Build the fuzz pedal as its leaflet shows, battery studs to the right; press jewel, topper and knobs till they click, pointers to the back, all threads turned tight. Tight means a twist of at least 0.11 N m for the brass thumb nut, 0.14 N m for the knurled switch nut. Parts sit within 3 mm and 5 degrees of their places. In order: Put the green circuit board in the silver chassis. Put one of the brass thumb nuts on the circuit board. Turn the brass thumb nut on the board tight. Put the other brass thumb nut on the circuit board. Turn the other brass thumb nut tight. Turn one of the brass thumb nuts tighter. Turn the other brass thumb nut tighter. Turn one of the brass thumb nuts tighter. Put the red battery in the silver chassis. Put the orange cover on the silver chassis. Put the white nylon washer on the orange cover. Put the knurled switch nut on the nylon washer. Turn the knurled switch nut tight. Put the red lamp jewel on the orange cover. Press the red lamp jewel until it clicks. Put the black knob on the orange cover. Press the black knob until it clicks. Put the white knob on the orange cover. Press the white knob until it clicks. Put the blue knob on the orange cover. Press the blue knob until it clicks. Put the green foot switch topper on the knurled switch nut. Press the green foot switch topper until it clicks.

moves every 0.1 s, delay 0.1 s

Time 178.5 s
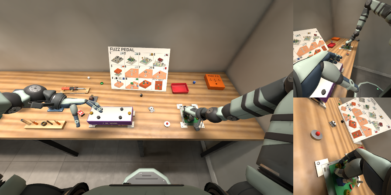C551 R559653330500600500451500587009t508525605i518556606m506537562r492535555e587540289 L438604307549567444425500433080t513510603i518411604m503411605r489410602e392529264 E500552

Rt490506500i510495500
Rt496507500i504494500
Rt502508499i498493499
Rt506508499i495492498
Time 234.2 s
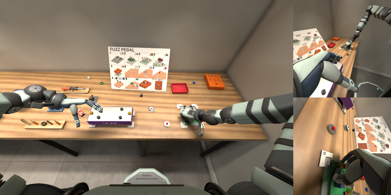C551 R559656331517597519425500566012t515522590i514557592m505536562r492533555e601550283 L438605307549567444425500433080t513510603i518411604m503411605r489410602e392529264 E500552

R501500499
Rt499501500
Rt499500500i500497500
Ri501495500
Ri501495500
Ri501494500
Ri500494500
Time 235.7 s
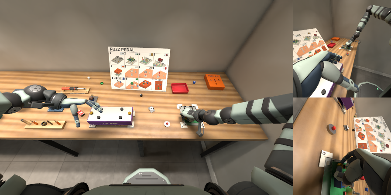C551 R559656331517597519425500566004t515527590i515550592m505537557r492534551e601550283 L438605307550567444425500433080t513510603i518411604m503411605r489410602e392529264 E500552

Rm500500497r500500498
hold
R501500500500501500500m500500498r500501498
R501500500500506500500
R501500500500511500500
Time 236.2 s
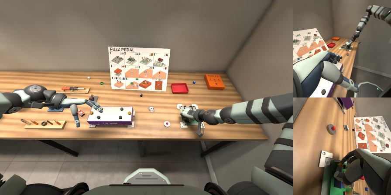C551 R559656331517597518427500568004t515527590i515550592m505537554r492535548e600549284 L438605307550567444425500433080t513510603i518411604m503411605r489410602e392530264 E500552

R501500500500513500500m500501499r500501499e498502503
R502500500501514500500
R502500499501514500500
R502500500500514500500
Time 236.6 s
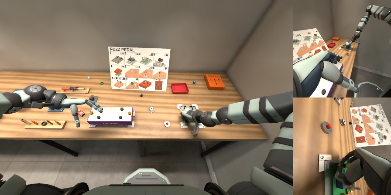C551 R559656331521597515442500581004t513527591i515550592m505537553r492536547e599550285 L438605307550567444425500433080t513510603i518411604m503411605r489410602e393530264 E500552

R503500500500514500500t505520487r500501499
R503500499500514500500
R503500499500514500500
R503500499500514500500
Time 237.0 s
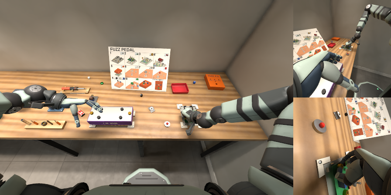C551 R559656331523597510459500591005t512526591i515550592m505538553r492537546e595549289 L438605307550567444425500433080t513510603i518411604m503411605r489410602e393529264 E500552

R503500499500515500500
R503500498500513500500
R503500498500508500500t507521486
R504500498
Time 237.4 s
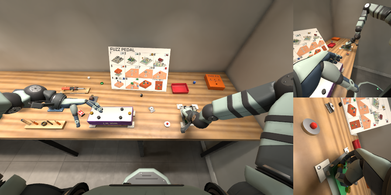C551 R559656331524597506475500597005t511526591i516550592m505538553r492537546e589548292 L438605307550567444425500433080t513510603i518411604m503411605r489410602e393529264 E500552

hold
hold
R501500499500500500500
hold
hold
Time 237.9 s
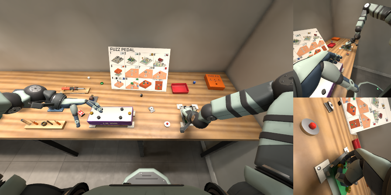C551 R558656331524597506475500597005t511526591i516549592m505538553r492537546e589548292 L438605307550567444425500433080t513510603i518411604m503411605r489410602e393529264 E500552

Rt508521485i504480485
R501500499500500500500
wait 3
Rt508520488i503482488
Rt504510495i501491495
Rt500499500i500499500
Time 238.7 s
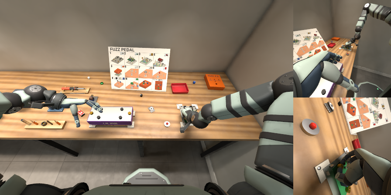C551 R558656331524597506474500597005t512526591i516550592m505538553r492537546e589548293 L438605307550567444425500433080t513510603i518411604m503411605r489410602e392529264 E500552

Ri500501500
Rt500499500
Rt500499500i500502500
Rt500498500i500502500
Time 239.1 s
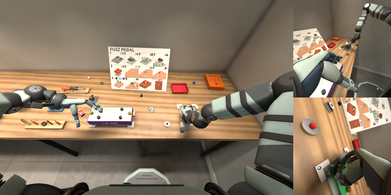C551 R558656331524597506475500597007t512525591i516551592m505538553r492537546e589548293 L438605307550567444425500433080t513510603i518411604m503411605r489410602e392529264 E500552

Rt500494500i499506500m500500501r500499501
Rt501496499m500499505r500499504
R500499499t502499499m500500505r500499504
Rm500500505r500499504
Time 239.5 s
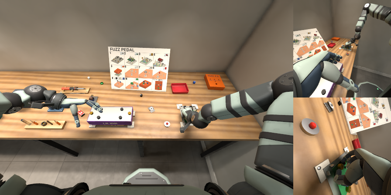C551 R558656331524597506475500597014t513520590i515556592m505537557r492535550e589548293 L438605307550567444425500433080t513510603i518411604m503411605r489410602e392529264 E500552

Ri499500499m500500505r500499504
Rt501501500r500499504
Rr500499503
Rm500500501
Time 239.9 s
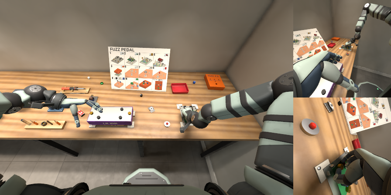C551 R558656331524597506475500597012t514522590i514556591m505537562r492534555e588548293 L438605307550567444425500433080t513510603i518411604m503411605r489410602e392529264 E500552

Rr500500501
hold
hold
R501500499500501500500
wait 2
R503500498500494500500
